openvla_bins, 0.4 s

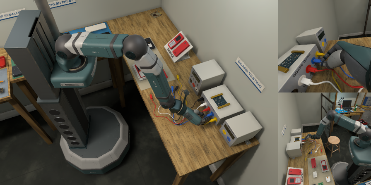R 348 127 1193, 78 2 62, 37 80 -48, 0, tips 13 39 125, 16 54 126, 6 45 63. Base. Camera 1908, -2 -56 -83

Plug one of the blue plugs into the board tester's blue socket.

132 126 129 128 127 127 0 128 128 128 128 128 128 128 129 127 128 128 128
